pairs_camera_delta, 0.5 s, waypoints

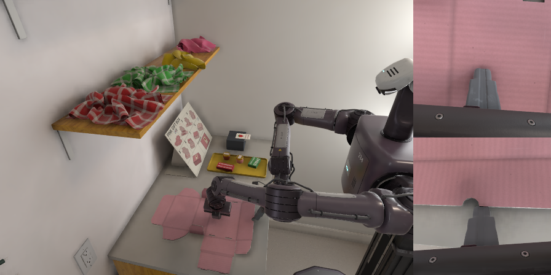R 223 350 1102, -38 80 46, 12 -44 89, 0. L 56 351 1127, 10 61 79, 97 12 -21, 0. Base. Camera 911, -5 -85 -53

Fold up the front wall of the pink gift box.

R: position x=-36 y=-29 z=-6 rotation rx=-7.9 ry=+0.6 rz=-2.7 grip=+1 | L: position x=+10 y=+17 z=+7 rotation rx=-1.0 ry=+1.5 rz=-1.0 grip=+1 | base forward=+0 left=+0 turn_left=+0.0
